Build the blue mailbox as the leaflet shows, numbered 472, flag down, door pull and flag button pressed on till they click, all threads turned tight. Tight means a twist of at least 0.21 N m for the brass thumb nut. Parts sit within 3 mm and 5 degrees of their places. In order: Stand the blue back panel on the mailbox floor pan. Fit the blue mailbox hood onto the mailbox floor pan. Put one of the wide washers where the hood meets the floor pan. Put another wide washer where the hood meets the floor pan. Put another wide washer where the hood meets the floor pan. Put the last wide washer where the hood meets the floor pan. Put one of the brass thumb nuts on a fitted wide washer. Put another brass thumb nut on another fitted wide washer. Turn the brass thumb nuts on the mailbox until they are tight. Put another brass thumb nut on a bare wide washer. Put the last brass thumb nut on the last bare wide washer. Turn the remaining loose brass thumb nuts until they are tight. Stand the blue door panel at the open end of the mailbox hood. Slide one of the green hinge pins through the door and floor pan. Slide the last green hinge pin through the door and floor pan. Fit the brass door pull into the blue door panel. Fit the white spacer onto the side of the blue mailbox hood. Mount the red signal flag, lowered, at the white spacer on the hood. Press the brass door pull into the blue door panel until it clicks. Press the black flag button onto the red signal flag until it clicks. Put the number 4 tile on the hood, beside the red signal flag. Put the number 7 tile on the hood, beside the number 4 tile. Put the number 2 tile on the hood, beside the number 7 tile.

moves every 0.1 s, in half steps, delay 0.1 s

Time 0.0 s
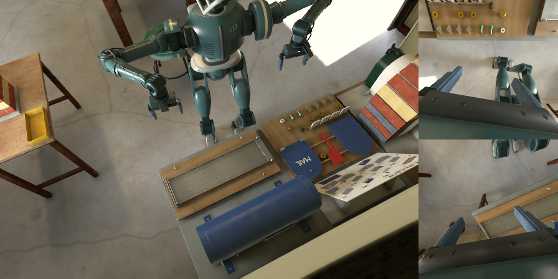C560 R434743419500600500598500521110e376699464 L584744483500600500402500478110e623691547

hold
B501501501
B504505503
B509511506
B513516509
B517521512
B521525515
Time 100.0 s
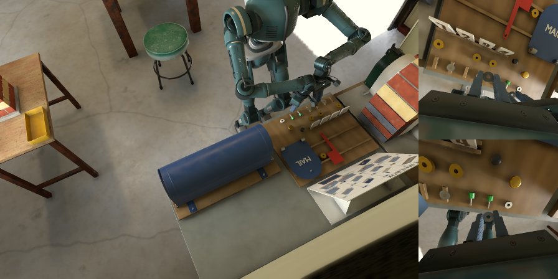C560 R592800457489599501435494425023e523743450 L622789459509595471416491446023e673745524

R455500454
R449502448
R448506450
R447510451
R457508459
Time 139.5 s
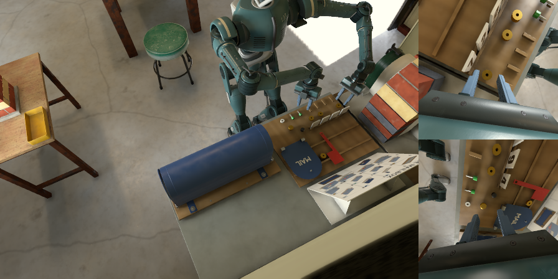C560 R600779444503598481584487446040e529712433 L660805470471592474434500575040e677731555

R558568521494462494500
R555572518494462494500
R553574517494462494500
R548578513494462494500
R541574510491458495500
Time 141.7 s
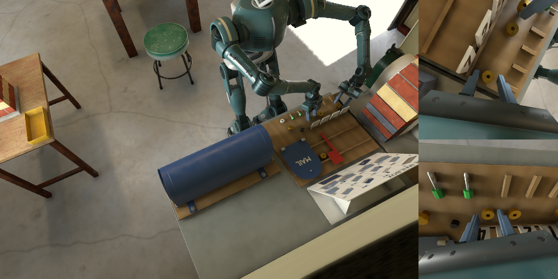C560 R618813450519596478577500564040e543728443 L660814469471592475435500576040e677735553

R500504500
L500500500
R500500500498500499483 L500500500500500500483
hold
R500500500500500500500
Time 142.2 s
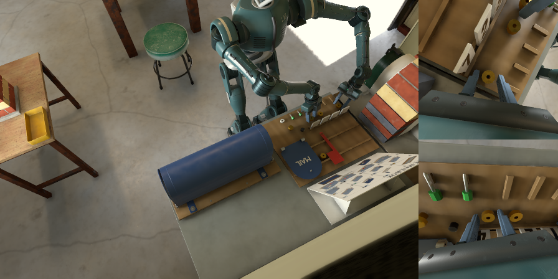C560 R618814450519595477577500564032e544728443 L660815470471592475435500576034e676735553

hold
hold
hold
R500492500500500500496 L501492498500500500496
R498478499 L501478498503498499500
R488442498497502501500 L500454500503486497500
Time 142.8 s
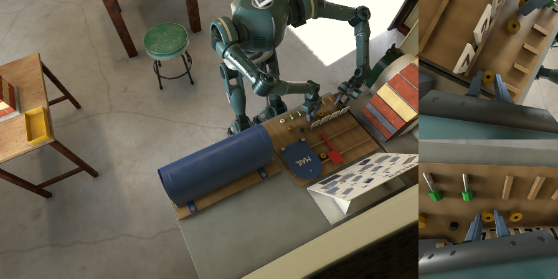C560 R618813450519595477577500564026e543727442 L660814469471592475435500576027e677734553

R474408495497502503500 L496434501505472493500
R460394494494502504500 L480430501505466491500
R448398492496504505500 L460440500505464493500
R438404489496504505500e451422476 L443460494503464492500
R431408486496504505500 L431476486503464492500
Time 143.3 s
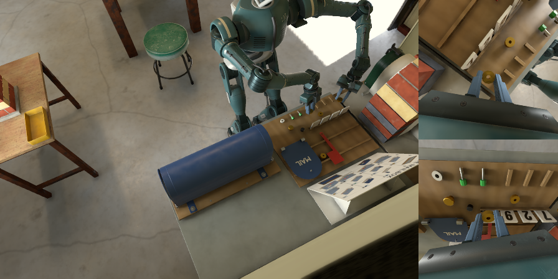C560 R608790448517595474578504562025e534708435 L654798469484595472417502556026e678729555

R426414482496506505500 L425486477500464494500
R419422477496506505500 L427490472500462494500
R414430473496506505500 L427494466500462494500e488524426
R409438470498506506500 L432494465498466495500e481524421
R403450463498508506500 L458496476499478497500e487516448
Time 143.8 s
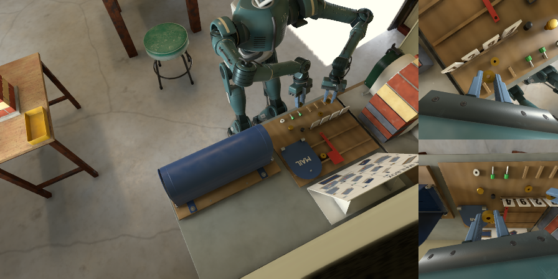C560 R588769443512594469581509559025e513693431 L635795462500595470404509527026e675735539

R405462462499508504500
R439480474 L500500500500498500500
R478494490501502503500
hold
hold
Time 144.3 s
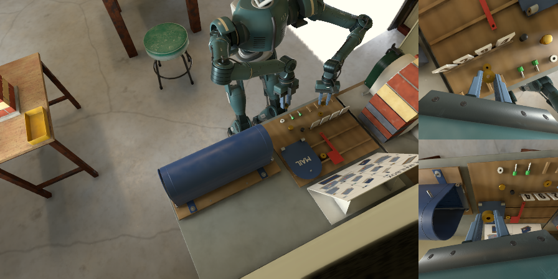C560 R572762436509595469583511555025e500690430 L632795460503595470403510520026e675736537

hold
B500498500
R500500500 B499495500
B498491500
B497487500
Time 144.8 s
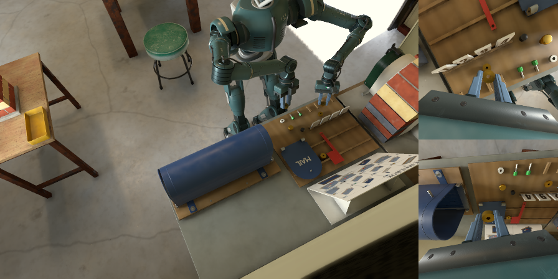C560 R571762436508595469583511555025e498690430 L631795460503595470403510520026e673736536

B497483500
B496480500
B496477500
B495474499
B495471499
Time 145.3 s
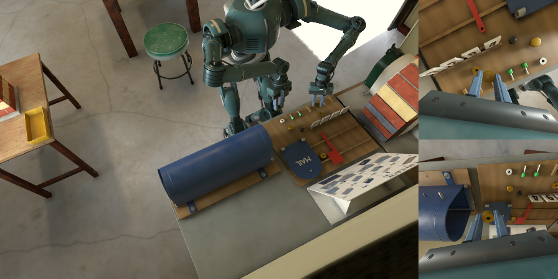C560 R561762434508595468583511555025e487690427 L621795457503595470403510520026e662736533

B494469500
B493467500
B493465500
B493463499
B493462500
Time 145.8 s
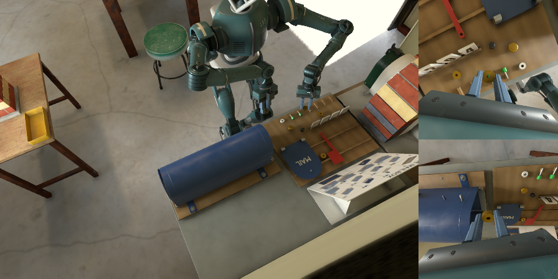C560 R546762430508595468583511555025e473690424 L605795453503595470403510520026e648736530

B492461500
B492460500
B492460499
B492460499
B492461500
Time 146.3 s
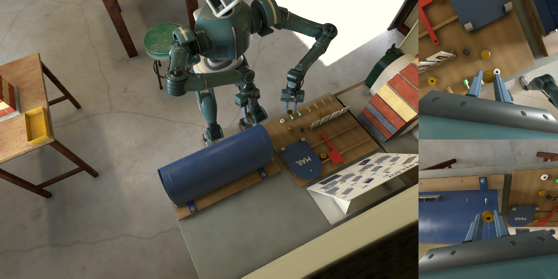C560 R523762424508595469583511555025e448690418 L582795448503595470403510521026e623736523

B493462500
L500500500 B493463500
B493464499
B493466499
B494468500
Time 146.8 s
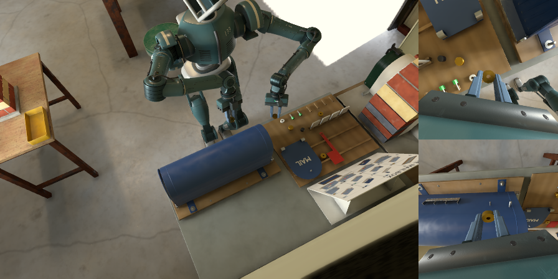C560 R503762419508595469583511555025e429690413 L563795443503595470403510521026e604736519

B495471500
B495474500
B495477500
B496480500
B497483500
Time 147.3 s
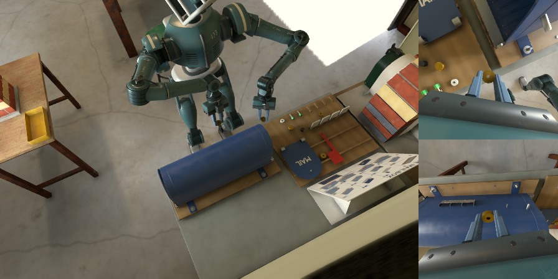C560 R489762416508595469583511555025e415690410 L549795439503595470403510521026e591736515

B498487499
B498491500
B499494500
hold
hold
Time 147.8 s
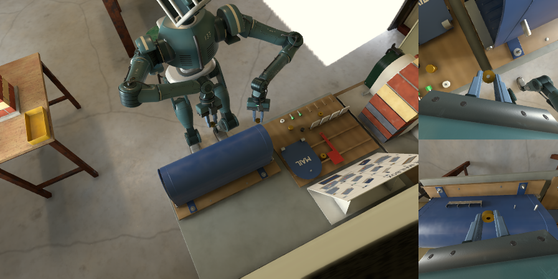C560 R484762415508595468583511555025e411690409 L543795438503595470403510521026e586736514

hold
hold
hold
R493500495 L495500496500498500500
R459500479500504500500 L471500481499486497500
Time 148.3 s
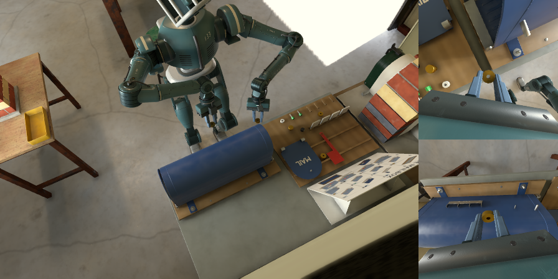C560 R484762414508595468583511555025e410690409 L543795438503595470403510521026e586736514

R419504458500506500500 L443500465496472494500
R401514445503508499500 L426502452494464492500
R403526444503508499500 L425510450494464494500
R409540446503508499500 L431526450494464494500
R413550446503508497500e410534525 L440538455491460497500
